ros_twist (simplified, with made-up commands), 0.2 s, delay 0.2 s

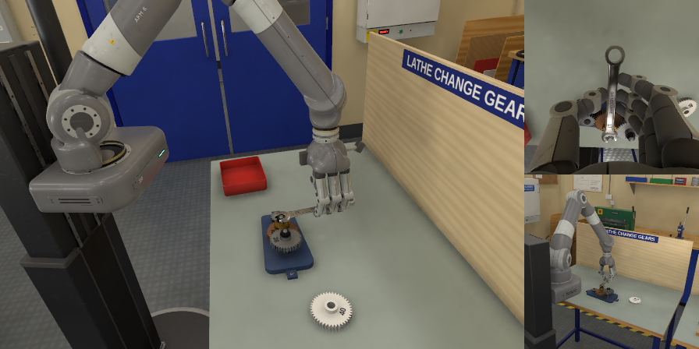R 569 97 86, 1 -8 -100, 38 -92 8, 11, tips 0 -18 175, 30 17 178, 0 17 178, -30 17 178. Base. Camera 544 -642 619, -15 85 -51, 99 12 -9

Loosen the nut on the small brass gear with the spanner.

twist: {linear: {x: -0.038, y: 0.055, z: 0.001}, angular: {x: -0.01, y: -0.01, z: 0.62}}
gripper: {position: 0.000}
thumb: {thumb_x: 0.000, thumb_y: 0.000, thumb_z: 0.000}
index: {index_x: 0.000, index_y: 0.000, index_z: 0.000}
middle: {middle_x: 0.000, middle_y: 0.000, middle_z: 0.000}
ring: {ring_x: 0.000, ring_y: 0.000, ring_z: 0.000}
cmd_vel: {linear: {x: 0.000, y: 0.000}, angular: {z: 0.00}}
